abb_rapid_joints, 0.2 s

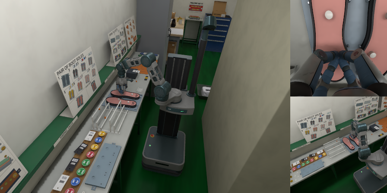R joints 35 72 26 97 1 57 -63, 70 -484 917, -1 0 -100, 71 -70 -1, 3, tips 0 -11 159, 12 0 159, 0 11 159, -11 0 160. Torso joints 575. Base. Camera 1446 -18 1855, -81 -14 -56, -21 98 5
MoveAbsJ [35.2,72.3,26.3,97.0,0.8,56.5,-63.5], vmax, fine, tool0;
g_MoveTo 2.7;
Set_thumb [0.0,-10.5,159.0];
Set_index [12.2,0.0,158.9];
Set_middle [0.0,11.2,159.3];
Set_ring [-11.2,0.0,159.6];
Set_torso [575.3];
Set_base [0.0,0.0,0.0];

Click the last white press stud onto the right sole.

g_MoveTo 0.0;
Set_thumb [0.0,-3.4,155.4];
Set_index [3.8,0.0,154.5];
Set_middle [0.0,1.1,154.7];
Set_ring [-0.3,0.0,154.7];
Set_base [-0.2,0.0,0.0];
